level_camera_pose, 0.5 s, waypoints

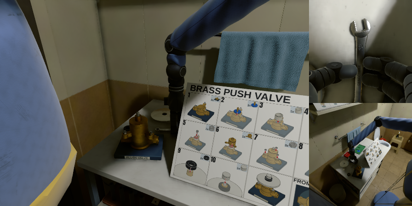R 74 473 741, 0 100 -3, -2 -3 -100, 7, tips 0 -17 158, 15 13 160, -15 13 159. Camera 1276, -2 42 91, 100 4 0
R519618435500600497498497400007t500500500i500500500m500500500

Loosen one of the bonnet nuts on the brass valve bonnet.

R519612435500600497497497400000t500503499i500498499m500499499
